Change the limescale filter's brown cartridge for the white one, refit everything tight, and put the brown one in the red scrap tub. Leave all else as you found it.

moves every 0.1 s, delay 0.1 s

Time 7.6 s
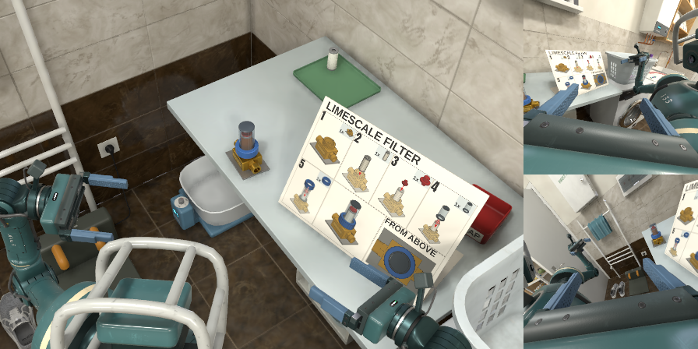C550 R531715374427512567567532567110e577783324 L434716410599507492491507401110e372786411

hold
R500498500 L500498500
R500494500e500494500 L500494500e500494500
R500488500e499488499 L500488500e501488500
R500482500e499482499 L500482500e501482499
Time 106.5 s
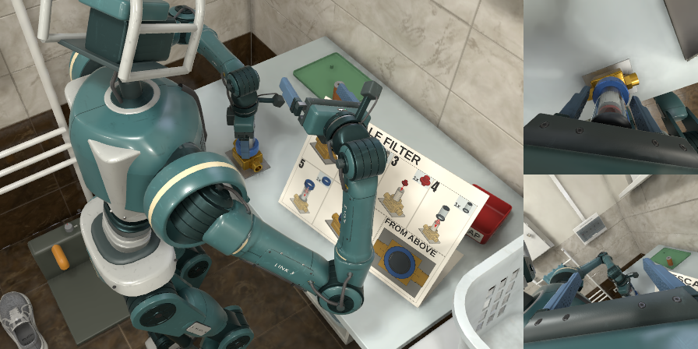C550 R523672450469512595591532526110e538740383 L490771503501600500505500400072e448720566

L500500500499444500500
L500500500499444500500
L499500500500444500500e499507498
L500500500500444500500
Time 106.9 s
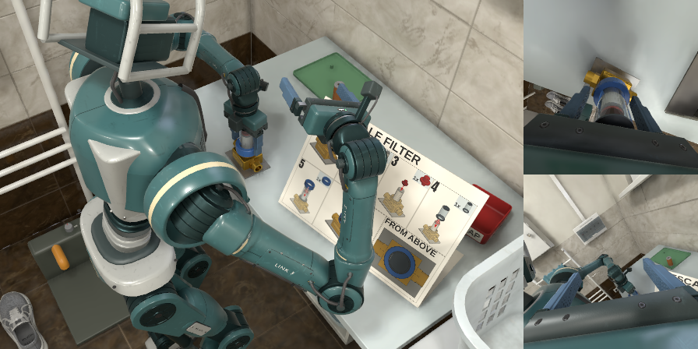C550 R523672450470512595591532526110e538740383 L490771503500600500577499436072e447725564

L500500500499444499500
L500501500499447499500
L500500500500465500500
L500500500500486500500
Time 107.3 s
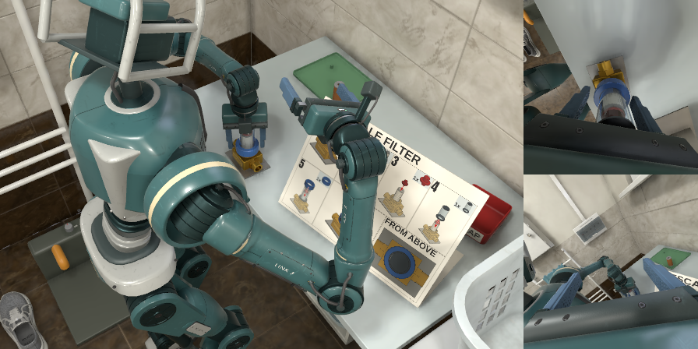C550 R523672450470512595591532526110e538740383 L489771503501600500599499511072e446729563

hold
hold
L500500500500500500477
hold
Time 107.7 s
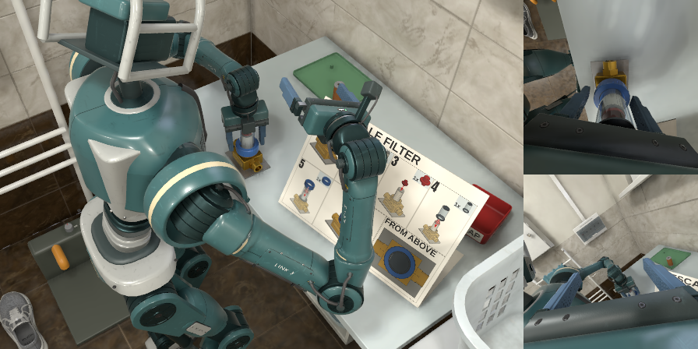C550 R523672450469512595591532526110e538740383 L489771503501600500597499524072e446730563

hold
L499500499500501501500
L498500499500503501500
L498500499500521501500
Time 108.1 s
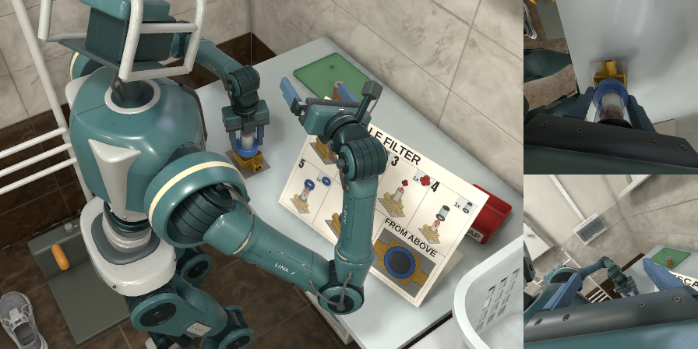C550 R523672450469512595591532526110e538740383 L490771503501600500597499524058e446729563

L498500499501542501500
L498500499501554501500
L498500499501557501500
L498500499501557501500
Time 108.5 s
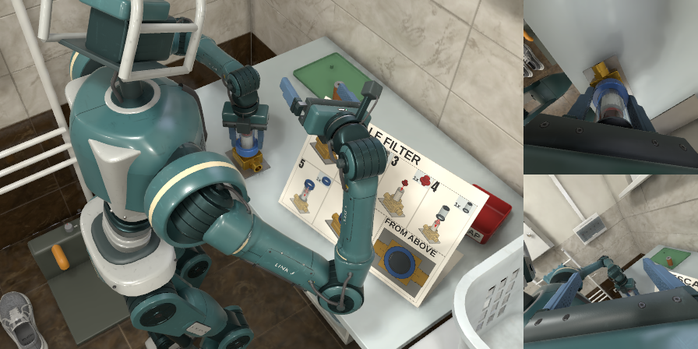C550 R523672450469512595591532526110e538740383 L490771503501600500597499475058e446727564

L498500499501557501500e504486503
L497500499502557501500
L497500499502557501500
L498500499502557502500
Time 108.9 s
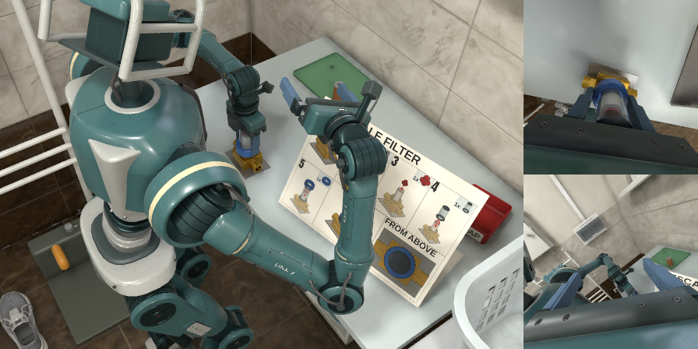C550 R523672450469512595591532526110e538740383 L490771503502600499548498412058e447722565

L499500500503557502500
L499500500503557501500
L499500500503556500500
L500500500503556500500
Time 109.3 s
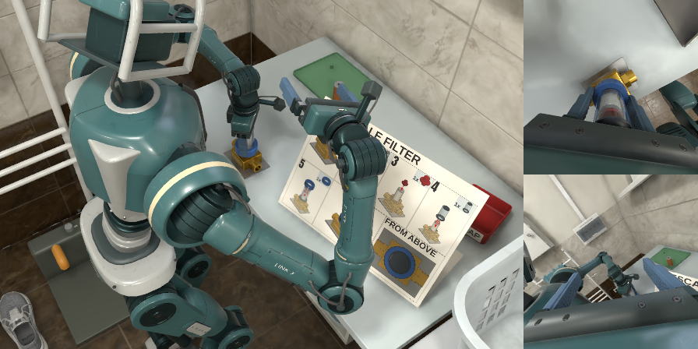C550 R523672450469512595591532526110e538740383 L490771503500600498467498406058e447719566

L500500501503556499500e505488500
L500500501502556499500
L501500501502556499500
L501500501502555499500
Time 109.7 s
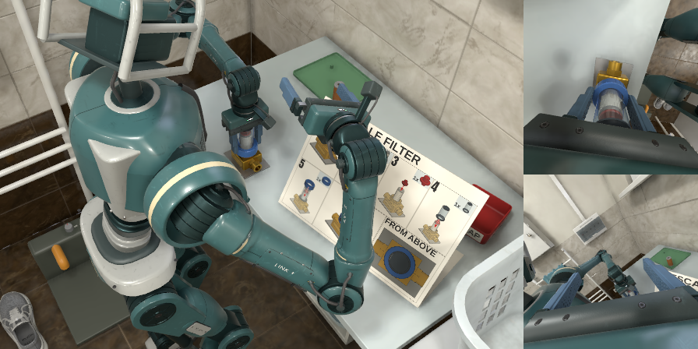C550 R523672450470512595591532526110e538740383 L489771502499600499408499460058e449714567

L501500501502556498500
L501500501501556498500
L502500501501554498500
L502500501500536498500
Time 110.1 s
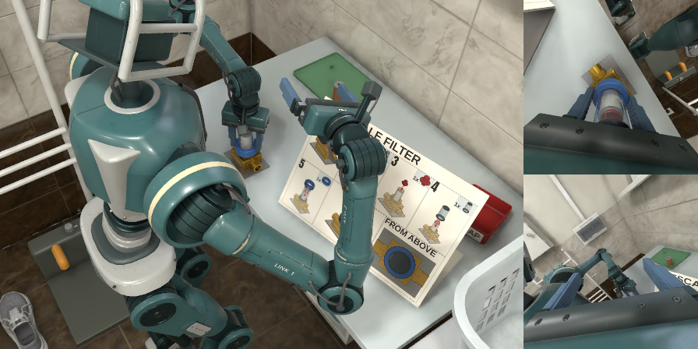C550 R523672450470512595591532526110e538740383 L489772503498600500408498539058e450712567

hold
L502499500500502498500
hold
L502499500500501498500
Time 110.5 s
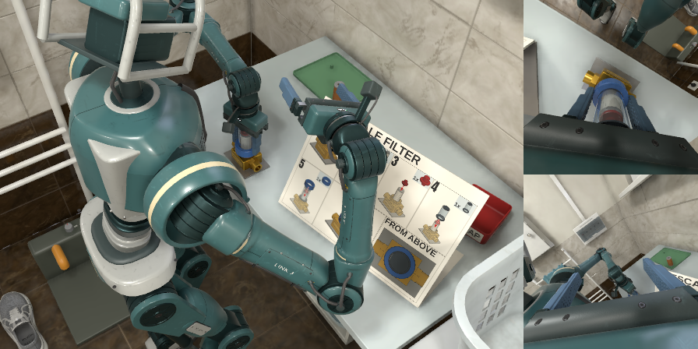C550 R523672450469512595591532526110e538740383 L489772503499600500425499566058e450710567

L502501500500506498500e499497501
L502502500500513498500
L502503500500516498500
L502504500499517498500
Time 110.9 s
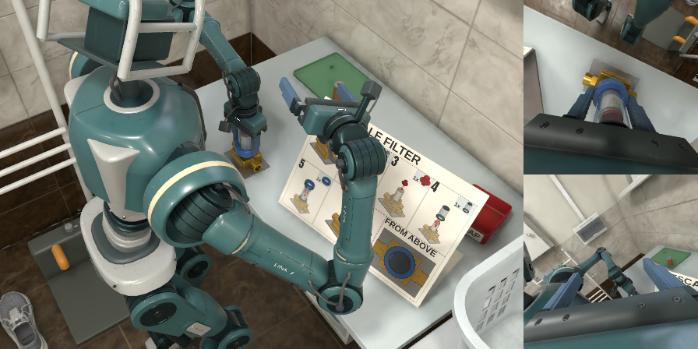C550 R522672450470512595591532526110e538739383 L489772503499600501434499575058e451709567

L502505500499515499500
L502504500500513499500
L502504500500512499500
L501504500500511500500
